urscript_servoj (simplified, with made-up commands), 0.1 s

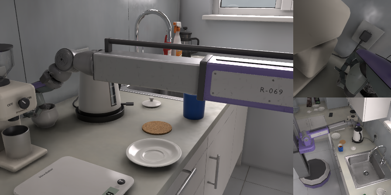R joints -7 92 270 16 -49 -6, 917 168 59, 7 23 -97, 98 18 12, 0, tips 17 38 104, 19 54 103, 7 33 75, -8 29 68, -17 31 60. Torso joints 569. Camera 210 697 407, 45 -83 -33, -88 -48 0
servoj([-0.1161, 1.5974, 0.270, 0.2879, -0.8510, -0.1058])
rq_move(255)
set_thumb([0.017, 0.038, 0.104])
set_index([0.019, 0.054, 0.103])
set_middle([0.007, 0.033, 0.075])
set_ring([-0.008, 0.029, 0.068])
set_little([-0.017, 0.031, 0.060])
set_torso([0.569])

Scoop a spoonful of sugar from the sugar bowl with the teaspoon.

servoj([-0.1247, 1.6021, 0.266, 0.2810, -0.8759, -0.2560])
set_thumb([0.018, 0.041, 0.102])
set_index([0.020, 0.052, 0.101])
set_middle([0.007, 0.032, 0.075])
set_ring([-0.008, 0.029, 0.066])
set_little([-0.016, 0.031, 0.061])
